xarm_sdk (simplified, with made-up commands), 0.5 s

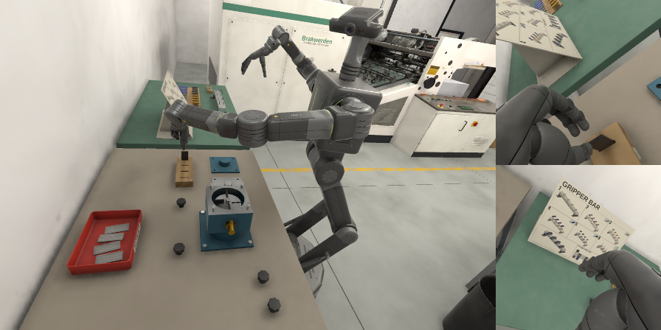R 333 -385 365, 0 0 -100, 100 0 0, 96, tips 15 -12 123, 21 106 124, 4 106 125, -13 107 122, -28 104 102. L 610 20 106, 0 0 -100, -22 98 0, 14, tips 15 -32 125, 23 -62 126, 6 -62 125, -10 -40 66, -21 -39 59. Base. Camera 373 945 641, -5 -84 -54, -99 -2 13
right.set_servo_cartesian([332.9, -384.8, 365.2, -179.9, 0.1, 90.0])
right.set_gripper_position(850)
right.move_thumb(15.0, -12.0, 123.1)
right.move_index(21.1, 105.6, 124.2)
right.move_middle(4.0, 106.3, 125.3)
right.move_ring(-12.5, 106.7, 121.6)
right.move_little(-28.1, 104.4, 102.2)
left.set_servo_cartesian([610.0, 19.8, 106.3, 179.9, -0.1, -167.2])
left.set_gripper_position(128)
left.move_thumb(15.0, -32.2, 124.7)
left.move_index(23.3, -61.5, 125.7)
left.move_middle(6.4, -61.8, 125.4)
left.move_ring(-9.6, -40.0, 66.2)
left.move_little(-20.9, -38.9, 59.3)
base.move(0.0, 0.0, 0.0)

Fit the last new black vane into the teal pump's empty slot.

right.set_servo_cartesian([332.9, -386.0, 364.8, -179.8, 0.0, 90.0])
left.set_servo_cartesian([609.2, 19.6, 92.0, 179.8, -0.1, -167.1])
left.set_gripper_position(134)
left.move_thumb(15.0, -31.9, 124.8)
left.move_index(23.4, -62.2, 125.5)
left.move_middle(6.5, -62.1, 125.0)
left.move_ring(-9.7, -40.1, 66.6)
left.move_little(-21.4, -38.8, 59.1)
base.move(0.0, -0.1, 0.0)
